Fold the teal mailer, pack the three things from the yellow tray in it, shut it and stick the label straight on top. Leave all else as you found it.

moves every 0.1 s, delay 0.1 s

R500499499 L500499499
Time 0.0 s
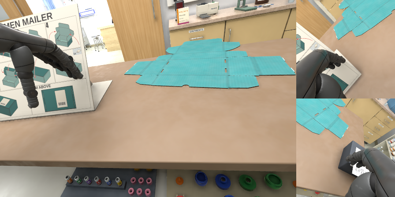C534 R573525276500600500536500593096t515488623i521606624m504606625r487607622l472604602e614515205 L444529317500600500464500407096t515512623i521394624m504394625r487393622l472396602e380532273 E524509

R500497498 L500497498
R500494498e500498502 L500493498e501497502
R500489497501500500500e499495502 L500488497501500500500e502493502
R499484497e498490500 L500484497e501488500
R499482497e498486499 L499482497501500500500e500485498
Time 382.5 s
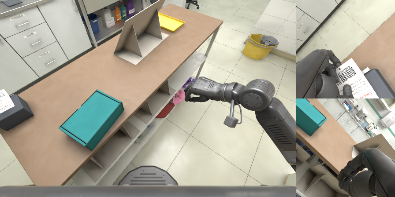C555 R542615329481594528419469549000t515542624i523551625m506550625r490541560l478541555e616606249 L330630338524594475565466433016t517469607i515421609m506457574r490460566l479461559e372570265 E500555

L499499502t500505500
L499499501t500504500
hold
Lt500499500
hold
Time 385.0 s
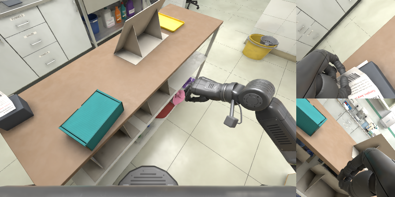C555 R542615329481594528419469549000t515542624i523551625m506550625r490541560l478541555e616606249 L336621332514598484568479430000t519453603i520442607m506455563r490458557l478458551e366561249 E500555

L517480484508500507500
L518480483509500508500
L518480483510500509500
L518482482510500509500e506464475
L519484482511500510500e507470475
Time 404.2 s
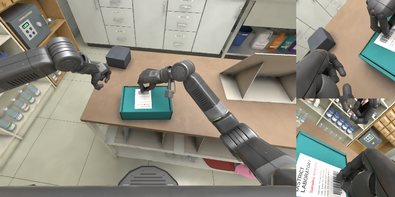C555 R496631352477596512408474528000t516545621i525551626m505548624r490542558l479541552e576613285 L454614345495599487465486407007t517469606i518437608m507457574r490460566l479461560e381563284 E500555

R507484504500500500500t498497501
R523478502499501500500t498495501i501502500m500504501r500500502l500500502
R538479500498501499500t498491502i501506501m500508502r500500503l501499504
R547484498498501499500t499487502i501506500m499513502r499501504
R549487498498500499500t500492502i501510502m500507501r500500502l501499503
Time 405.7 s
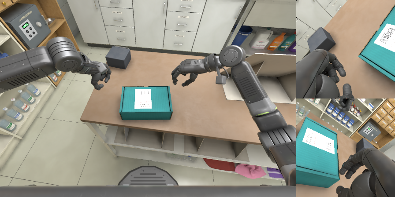C555 R536618353480598506407479532022t515529624i524565625m506565625r490540566l479539560e600604280 L454614345495599487465486407007t517469606i518437608m507457574r490460566l479461560e381563284 E500555

hold
L501498497
hold
hold
hold
R506496494t500498500i500503500m500502500 L498498496t500503500i500498500
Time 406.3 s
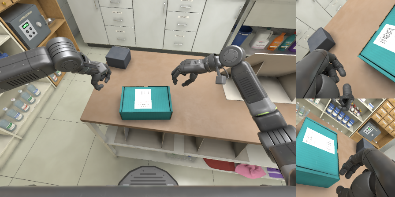C555 R536618353480598506407479532021t515529624i523565625m507565625r490540566l479539560e600604280 L454613344495599487465486407007t517469606i518437608m507457574r490460566l479461560e381562284 E500555

R511493490t500497500m500503500 L496497494t500504500i500497500
R514491488t500495500i500505500m500504500 L494496493t500505500i500496500
R513492488t501498500i500502500m500502500e508500490 L494497493t500503500
R513492488t501495500i500505500m500505500 L494497493t499504500i499496500
R513492489t500498500i500502500m500502500 L495498493
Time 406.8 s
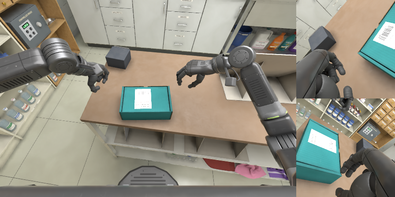C555 R542615348480598507408479532029t515525624i523569625m507569625r490540566l479539560e604604277 L451613342495599487465486407014t517474606i518433608m507457574r490460566l479461560e379562282 E500555

R514492489t500494500i500505500m500506500 L495497493t499505500i499495500
R514493488t500498500i500502500m500502500 L494497493t500503500i500498500
R514492488t500494500i500506500m500506500 L494497493t500505501i500495500
R512492489 L495497492t500503500i500497500
R508494493 L494497493t499505501i499495500
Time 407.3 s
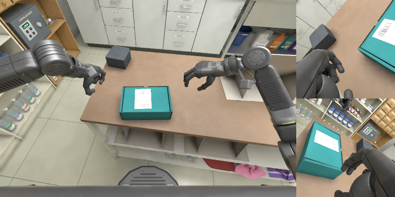C555 R549612343480598507408479532043t515518624i523576625m507576625r490540566l479539560e609602272 L448612338495599487465486407024t517480607i517426608m507457574r490460566l479461560e376561278 E500555

L494497494
L497498496
L499499498t500501500
hold
hold
hold
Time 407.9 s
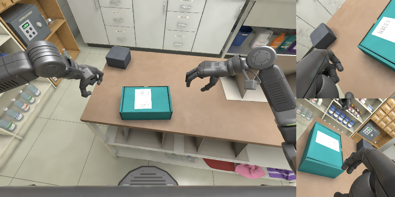C555 R550611342480598506407479532047t515516624i523578625m507578625r490540566l479539560e611601270 L446611336495599487465486407029t516484607i516423608m507457574r490460566l479461560e375560275 E500555

hold
hold
L499499500
hold
hold
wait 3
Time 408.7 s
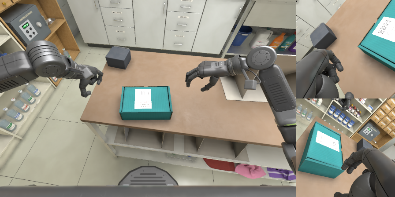C555 R550611342480598506407479532047t515516624i523578625m507578625r490540566l479539560e611601270 L446611337495599487465486407029t516484607i516423608m507457574r490460566l479461560e375560275 E500555

hold
hold
hold
hold
hold
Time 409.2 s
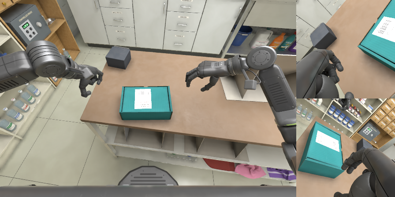C555 R550611342480598506407479532047t515516624i523578625m507578625r490540566l479539560e611601270 L446611337495599487465486407029t516484607i516423608m507457574r490460566l479461560e375560275 E500555

done
